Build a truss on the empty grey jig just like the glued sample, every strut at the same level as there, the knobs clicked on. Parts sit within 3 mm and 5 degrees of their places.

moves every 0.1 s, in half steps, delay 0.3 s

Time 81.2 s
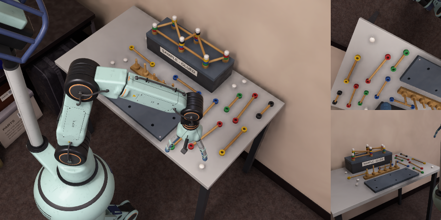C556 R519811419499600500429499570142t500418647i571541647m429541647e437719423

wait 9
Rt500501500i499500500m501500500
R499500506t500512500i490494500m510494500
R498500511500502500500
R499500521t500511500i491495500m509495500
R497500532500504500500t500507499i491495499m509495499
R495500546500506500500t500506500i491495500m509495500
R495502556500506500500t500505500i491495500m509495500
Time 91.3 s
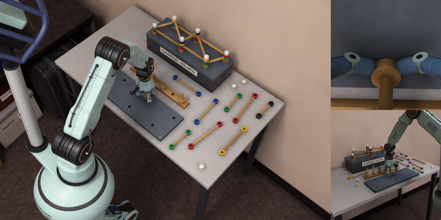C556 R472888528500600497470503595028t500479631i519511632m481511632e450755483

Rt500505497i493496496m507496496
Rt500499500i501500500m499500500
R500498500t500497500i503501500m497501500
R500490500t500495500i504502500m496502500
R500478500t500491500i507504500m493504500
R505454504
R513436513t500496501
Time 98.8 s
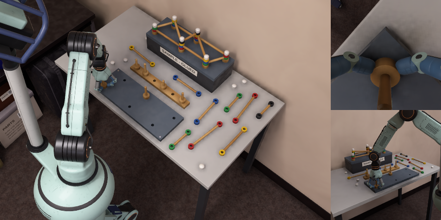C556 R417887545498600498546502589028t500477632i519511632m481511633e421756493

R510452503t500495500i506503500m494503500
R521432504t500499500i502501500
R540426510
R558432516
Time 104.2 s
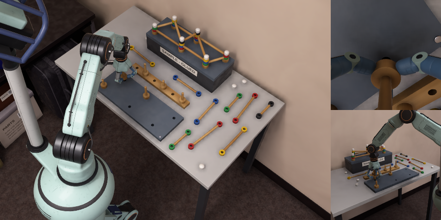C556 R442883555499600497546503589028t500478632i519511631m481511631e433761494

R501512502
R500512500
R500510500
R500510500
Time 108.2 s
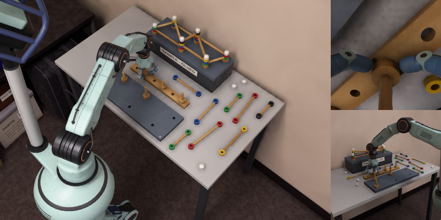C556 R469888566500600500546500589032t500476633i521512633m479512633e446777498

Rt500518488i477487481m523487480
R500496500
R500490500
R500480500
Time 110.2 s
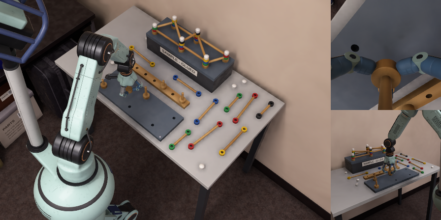C556 R451873524500600501546499589028t500478632i519511631m481511631e437740475

R502524489
R500512497
hold
hold
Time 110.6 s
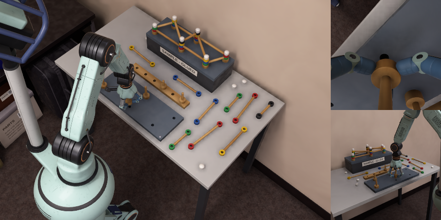C556 R451881513500600500546500589028t500478632i519511631m481511631e439741474

Ri477488482m522486481
R500500500
R500502500497500500500
R500506500496500501500
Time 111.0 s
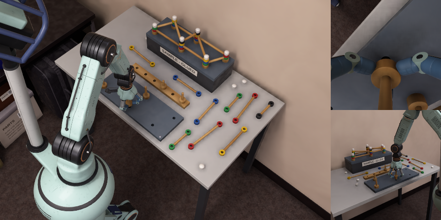C556 R451882513500600500546500589028t500478632i519511631m481511631e440742475

R500508500
R501510502
R500512500
R500512500
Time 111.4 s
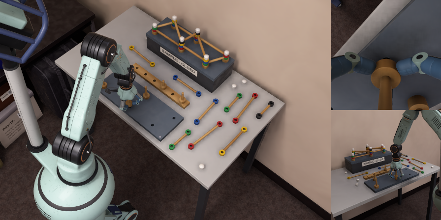C556 R451883513499600498546502589028t500478632i519511631m481511631e440743476

R500510500
R500510500
R500510500
R500510500
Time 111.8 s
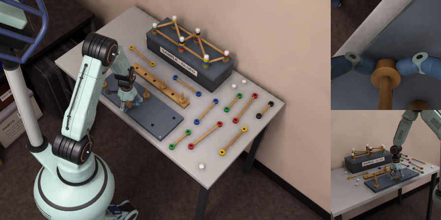C556 R451886513499600498546502589028t500478632i519511631m481511631e441745478

R500508500
R500504500
hold
hold
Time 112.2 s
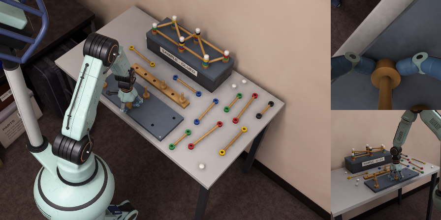C556 R451888513499600498546502589028t500478632i519511631m481511631e441746479

Rt500513492i483491489m517489488
R500500500t500504498i494497497m506496497
R500498500t500499500i501500500m499500500
Rt500496500i503502500m497502500
R500494500t500494500i505503500m496503500
R500486500t500491501i508504500m493504500
R502470499t500494501i506503501
R507454500t500497500m497502500
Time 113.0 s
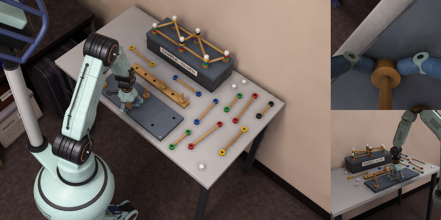C556 R451888513500600498546502589031t500477632i520512632m479512632e441746479

R520440500500502500500i501500501
R533432500
R550436502500504500500
R565448506502506499500
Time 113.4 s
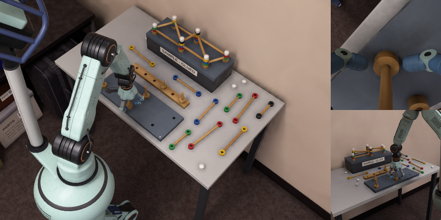C556 R452881513500600498546502589046t500469633i527516632m473515632e440742475

R580462512502508499500
R592472518502508499500
R597486524503508498500
R595500528503510498500
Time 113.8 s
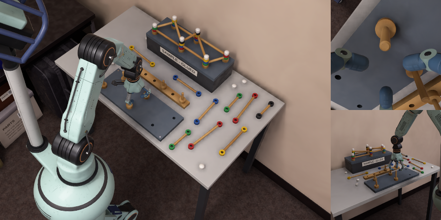C556 R462868514500600499549501587046t500469632i527515633m473516632e441736467

R592512535503510498500
R587520542504508495500
R583526550504508495500
R581530557503510498500
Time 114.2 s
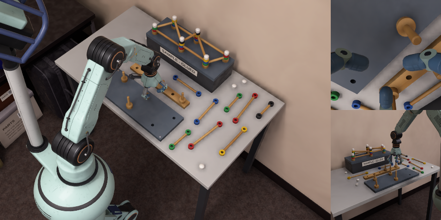C556 R483864519500600501555499584046t500469632i527515633m473516632e449740467

R576538563503510498500
R571544567504508495500
R565548569504508495500
R555548566505508496500
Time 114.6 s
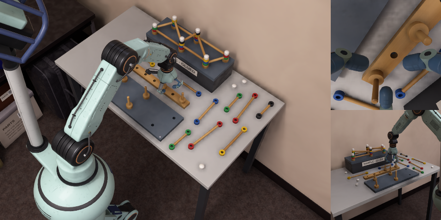C556 R501870531502600503560497580046t500469632i527515633m473516632e459753474

R542544558
R532540549503504498500
R521530534
R511524522
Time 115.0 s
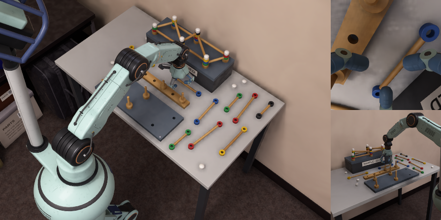C556 R515879545503600504565495576046t500469632i527515633m473516632e467774483

R504516512502502499500
R501510504
R501504502
hold
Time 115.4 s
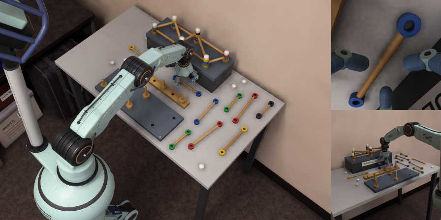C556 R520886553504600505567494574046t500469632i527515633m473516632e469788487

hold
hold
R500516500t500510500i490494500m510494500
R500530500
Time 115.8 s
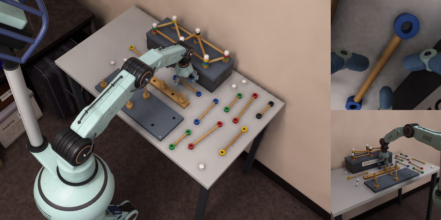C556 R521888554504600505567493574046t500469632i527515633m473516632e469790488

R500530500t500512501i489494500m510494501
R502520499500498497500t500510500i489494499m510494500
R502510499t500508500i491495500m509494500
R500504500500500500500t500508500i495497500m505497500
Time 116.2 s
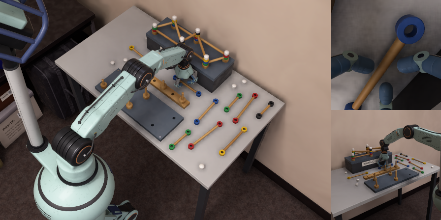C556 R521892554504600505567493574029t500478632i519511633m481511632e470792488

Rt500497500i499499499m501499499
Rt500505495i491493492m509494492
Rt500511489i482487482m518488482
R498498501t500518486i477485476m523485476
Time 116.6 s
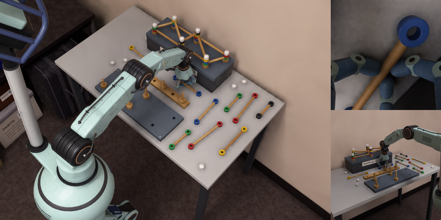C556 R521893554505600506567492574014t500485634i512508634m488508634e470793488

R498490501t500517487i482487480m518487481
R497480500t500518488i481486481m518486482
R494472499
R484460505m518486481
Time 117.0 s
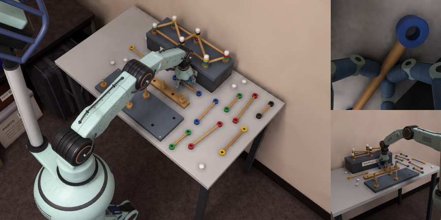C556 R521893554505600505567492574006t500485630i506506629m494507629e470794488

R468452507
R448444512
R433444514
R418448512
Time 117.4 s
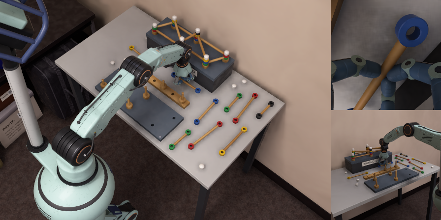C556 R518886554505600506567492574005t500485630i506506630m494507630e468788488

R406452509
R401456505t500516489i482487480m517487481
R399462499
R401470492500502503500
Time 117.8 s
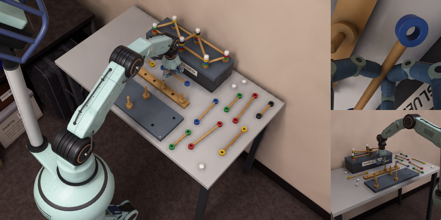C556 R502874557506600506567492574005t500485630i506506630m494507630e460773488

R402474487
R403480481
R406486476
R417490473
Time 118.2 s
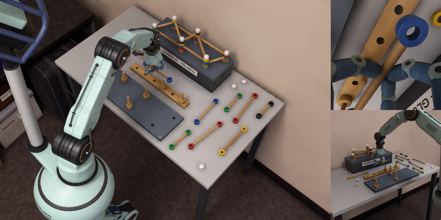C556 R480867555505600506567492574005t500485631i506506630m494507630e449758485

R432494477
R447500480
R463504485
R480510490
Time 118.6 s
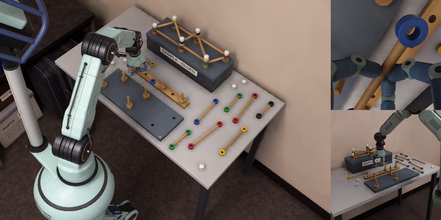C556 R461864549506600506567492574005t500485630i506506630m494507630e439747481

R492512496
R499510498
R500504500
hold
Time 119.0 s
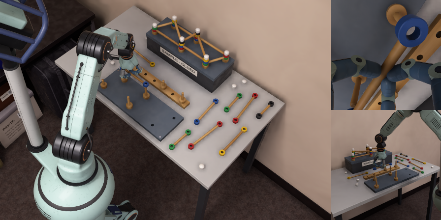C556 R454865546505600506567492574005t500485630i506506630m494507630e435744480

hold
R500504500507502492500
R500510500512506486500
R500516500
R500522500
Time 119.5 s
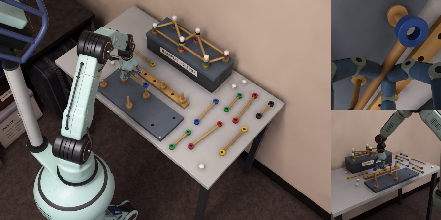C556 R454866546505600506567493574005t500485630i506506630m494507630e435745480

R500526500502500499500
R500528500
R500536500
R500542500
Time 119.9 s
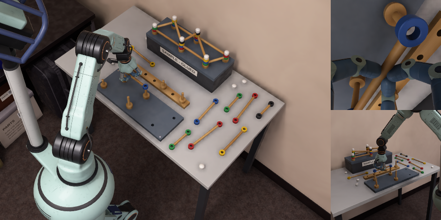C556 R454869546511599511569485571005t500485630i506506630m494507630e434745481

R500542500
R500538500
R500528500
R500516500
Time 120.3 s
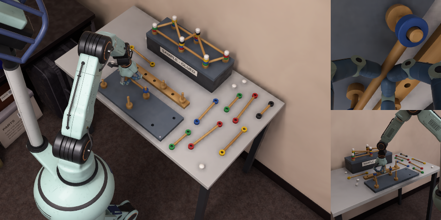C556 R454877546512599511568484571005t500485630i506506630m494507630e435749484

R500508500
hold
R500500500
hold
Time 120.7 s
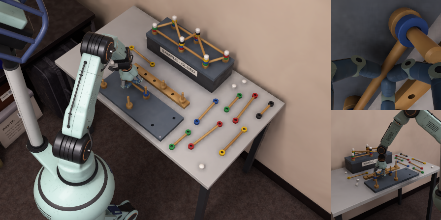C556 R454884547512599511568484571005t500485630i506506630m494507630e436753487

Ri483487481m517487482
Rt500509494i491492488m509492489
R500498500t500496500i507501498m493501499
Rt500485502i519508502m481508502
R500496500t500483502i522510503m479509503
R500494500t500486503i519509504m481508504
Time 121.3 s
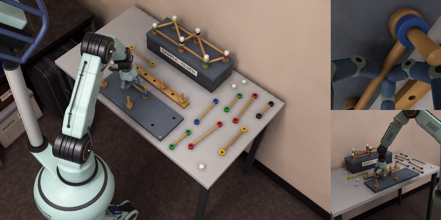C556 R454884547512599511568484571006t500485630i506507630m494507630e436753487

R502486499t500495501i508504502m491504502
R508472501498500501500m497501501
R520458503i499500500
R539454505497500502500
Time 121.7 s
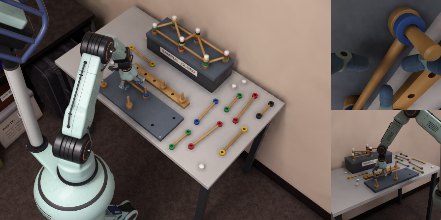C556 R454883547512599511568484571046t500468633i527515633m474515632e436753487

R558458506494498505500
R578472506493498508500
R594482501493498508500
R599492495492498509500
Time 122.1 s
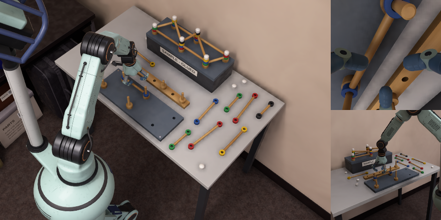C556 R460874547510599509568486572047t500468633i527516633m473515633e437749483

R596498487492498509500
R581506484494498505500
R564514481495500504500
R542534486497500502500
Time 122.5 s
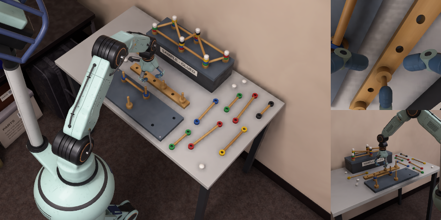C556 R480870547503600504568495573047t500468633i527516633m473515633e447754483

R525554493498500501500
R510562497
R503558498
R500540500
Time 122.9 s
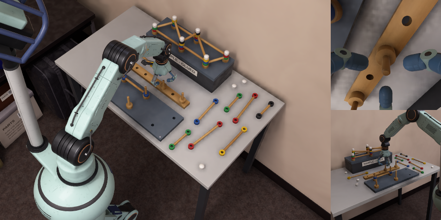C556 R493876544500600500567500574047t500468633i527516633m473515633e456761483

R500526500500500500500
R500512500
hold
hold
